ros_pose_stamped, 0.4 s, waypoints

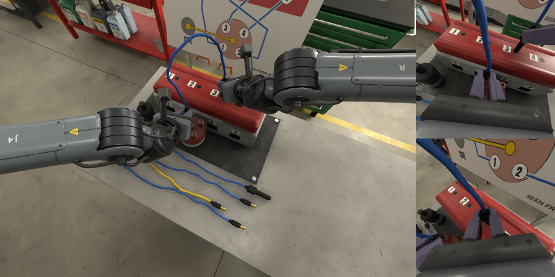R 606 -131 200, 76 19 -62, 24 -97 0, 21. L 546 3 158, 71 -35 -61, -44 -90 0, 14. Base. Head -10 64. Camera 221 -11 635, 43 -8 -90, -17 -98 0
right_pose: {position: {x: 0.6062, y: -0.1313, z: 0.2005}, orientation: {x: -0.894, y: -0.107, z: -0.433, w: 0.052}}
right_gripper: {position: 0.0214}
left_pose: {position: {x: 0.5463, y: 0.0027, z: 0.1579}, orientation: {x: 0.873, y: -0.204, z: 0.431, w: 0.101}}
left_gripper: {position: 0.0139}
base: {forward: 0.0000, left: 0.0000, turn_left: 0.000}
head: {pan: -0.175, tilt: 1.116}

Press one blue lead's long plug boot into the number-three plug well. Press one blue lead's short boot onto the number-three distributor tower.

right_pose: {position: {x: 0.6062, y: -0.1313, z: 0.1854}, orientation: {x: -0.893, y: -0.107, z: -0.433, w: 0.053}}
right_gripper: {position: 0.0002}
left_pose: {position: {x: 0.5463, y: 0.0028, z: 0.1495}, orientation: {x: 0.872, y: -0.205, z: 0.433, w: 0.100}}
left_gripper: {position: 0.0000}
base: {forward: 0.0001, left: 0.0001, turn_left: 0.000}
head: {pan: -0.177, tilt: 1.116}
